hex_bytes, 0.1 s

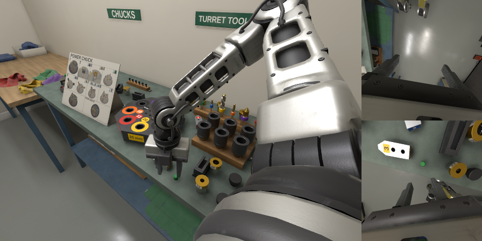R -34 413 317, 0 100 0, 99 0 -15, 47. L -366 50 -45, 0 100 0, -61 0 -80, 110. Base. Head -53 36. Camera 1357, 0 58 81, 100 0 0

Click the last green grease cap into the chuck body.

88B82A8797FC7FD6F5937800800800800800800000800800800800800
